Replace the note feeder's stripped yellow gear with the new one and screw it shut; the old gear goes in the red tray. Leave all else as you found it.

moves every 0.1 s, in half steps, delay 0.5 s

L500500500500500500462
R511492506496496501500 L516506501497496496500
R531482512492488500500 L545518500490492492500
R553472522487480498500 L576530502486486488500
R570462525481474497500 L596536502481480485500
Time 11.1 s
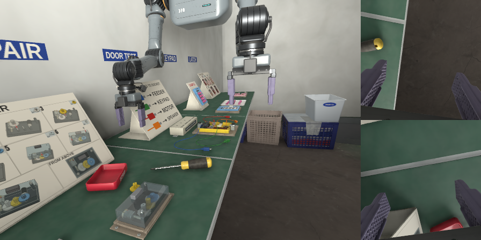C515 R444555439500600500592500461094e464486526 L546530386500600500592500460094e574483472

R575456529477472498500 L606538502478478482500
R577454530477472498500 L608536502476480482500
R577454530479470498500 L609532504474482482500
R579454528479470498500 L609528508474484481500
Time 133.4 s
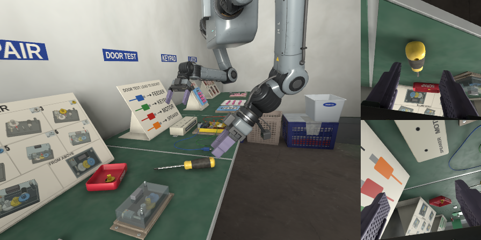C515 R489545495467579448584500446094e578519576 L520568391432573504490496401055e559445366

L498502500500500502496
L486508501501500514500
L474514501501500528500
L470518502500500535500
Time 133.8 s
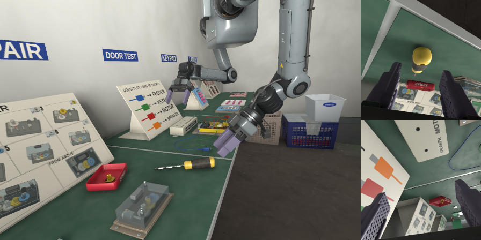C515 R489545495467579448584500446094e578519576 L523568393429571500500500400055e562451367

L469516500499500537500e545582532
L469516500499500537500
L474516501500500535500
L472514501500500535500e540576549
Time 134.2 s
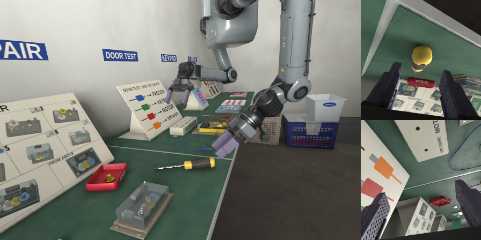C515 R489545495467579448584500446094e578519576 L520570393424565500500500400052e564454367

L471512499500500533500e541574555
L474512501501500526500e533566555
L472510501501498524500e523560557
L471510499500498520500e516554554
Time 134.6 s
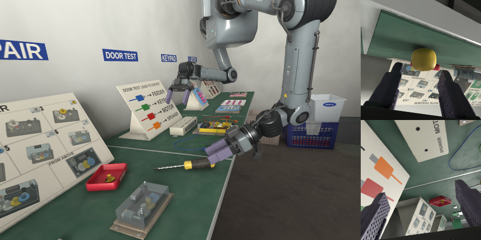C515 R489545495467579448584500446094e578519576 L514573393409542501499500400051e572471374

L476508501499500515500e508542543
L485504499500500508500e503522524
hold
hold
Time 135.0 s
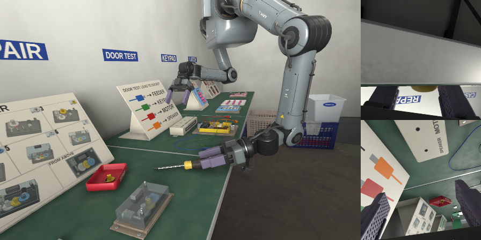C515 R489545495467579448584500446094e578519576 L507576393402520501499500400051e580487385

L500500500500500500460
L500500502500500500460
L500500500500500500460
hold
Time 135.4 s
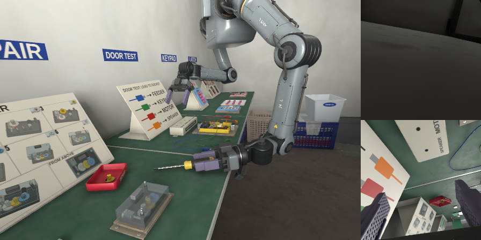C515 R489545496467579448584500446094e578519576 L503578393401510501499500400051e582497395

L500500500500500500460
L498500500500500500463
hold
L500500500
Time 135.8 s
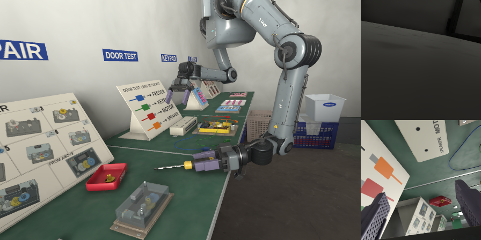C515 R489545496467579448584500446094e578519576 L503577393401510501499500400051e582497395

hold
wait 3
L498478498501500494500
L497454496499500486500e508424435
L494438489498500478500
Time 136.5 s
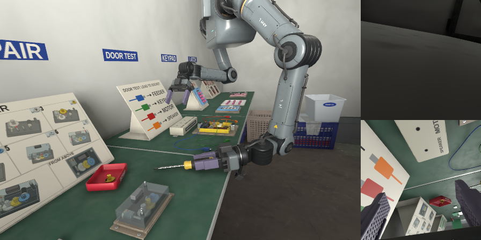C515 R489545495467579448584500446094e578519576 L503577393401510501499500400035e582497395

L491430487501500473500
L487430484500502469500
L484436481500502467500
L483438475500500467500
L481442473500500467500
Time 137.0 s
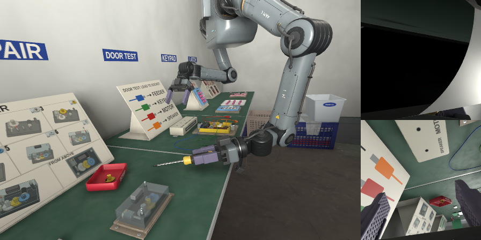C515 R489545495467579448584500446094e578519576 L503571392402518500500500400035e583488388

L477444474502500467500
L475446474504498467500e371370508
L470450471504496467500e383372528
L470454469504496467500e391378547
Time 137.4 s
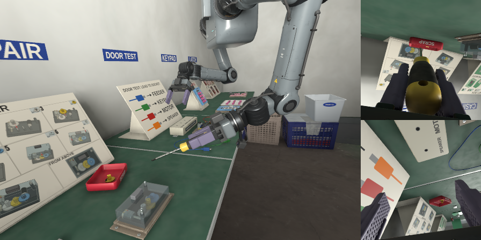C515 R489545495467579448584500446094e578519576 L500556388409542500500500400035e571460370

L468458469503496465500
L466460470503496465500
L463466468504496467500
L465474466502494465500e464430558
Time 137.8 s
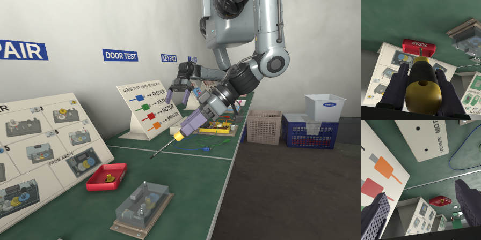C515 R489544495467579448584500446094e578518576 L495544382423564501501502400035e543432366

L463478466502494465500e491444540
L461482465502494465500e501462524
L460490463502494465500e498484513
L460494461502496465500e491504504
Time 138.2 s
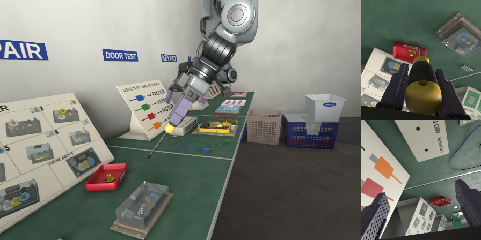C515 R489545495467579448584500446094e578519576 L488535375443582501505504400035e521406379

L460500463502496465500e483518497
L461504467500494467500e475530495
L465514478499494472500e467540496
L471522489500494478500e465544498
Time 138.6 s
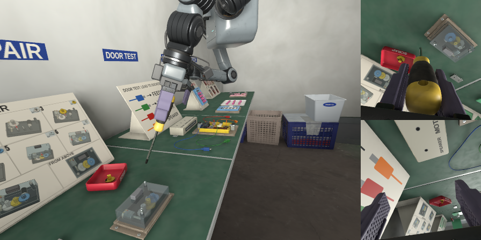C515 R489545495467579448584500446094e578519576 L480531368466594500510503401035e517394389

L485518497499496486500e477530498
L496506499e492510500
hold
hold
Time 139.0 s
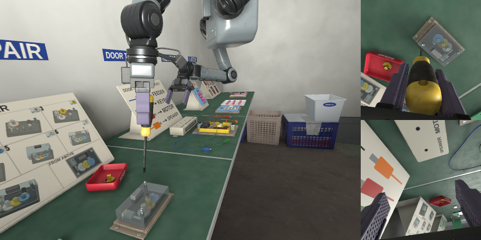C515 R489545495467579448584500446094e578519576 L471531360491600500515501401035e513397389

L500502500
L500506500500502500500e506508491
L500508498500514500500e510510488
L500508498500526500500e508510488
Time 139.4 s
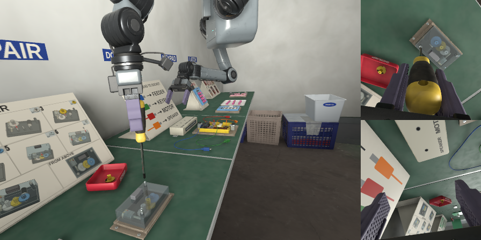C515 R489545496467579448584500446094e578519576 L469534359500600500517500402035e508404388

L500514500500518500500e506514489
L498518500500514502500e500516492
L500512500500550500500e494508501
L500510500500594500500e496506501
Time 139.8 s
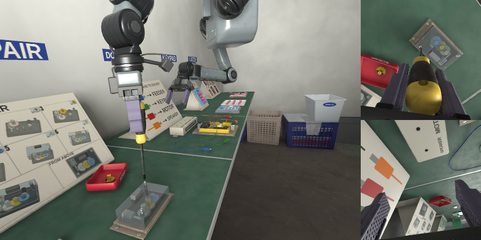C515 R489545496467579448584500446094e578519576 L469535359500600500515500401035e509404387

L502510502498612502500e500504498
L502510502498616502500e498502500
L502510502498616502500e496504501
L502510502500616502500e500506498
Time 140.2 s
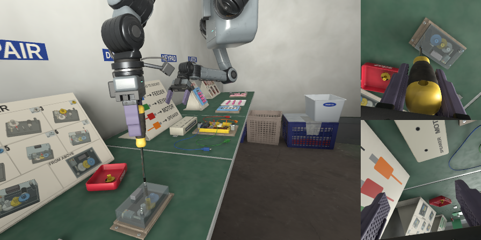C515 R489545495467579448584500446094e578519576 L468537359501600500496500400035e510407385

L502510502498616502500e501506496
L502510502498618502500e500504498
L502510502498618502500e498504498
L502508502500616500500e500504498
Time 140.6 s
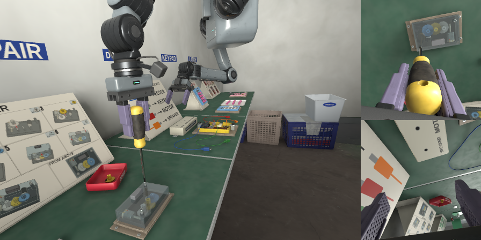C515 R489545495467579448584500446094e578519576 L468537359501600500423501436035e509407386

L503508504500616500500e500506498
L504508501500616500500e500502500
L504508501500618500500e501506496
L504510501500618500500e501506496
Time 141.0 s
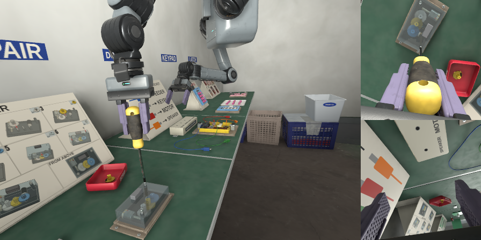C515 R489545495467579448584500446094e578519576 L468537359500600500402500520035e509407386

L504508499500616500500e498504500
L504508499500616500500e496504501
L504508499498616500500e500504498
L504510499498616500500e498506498
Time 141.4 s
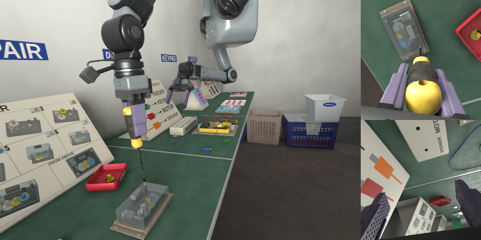C515 R488545495467579448584500446094e578519576 L468537359500600500453500588035e509407386

L504508497498616500500e496504501
L502508498498616500500e494504501
L502508498498618500500e496504501
L502508498498618502500
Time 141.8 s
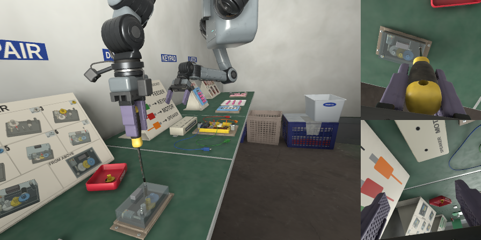C515 R489545495467579448584500446094e578519576 L468538359500600501539499592035e509407386

L502508498498616502500
L500508500498608502500
L500498502496568501500
L500490502496516501500
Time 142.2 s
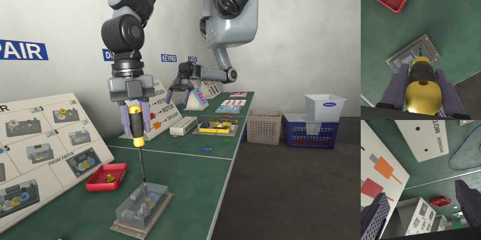C515 R489545495467579448584500446094e578519576 L468538359501600501596499528035e509407386

L500488500500456500500
L500494498500408500500
L500498498500388500500
L500500500500384500500
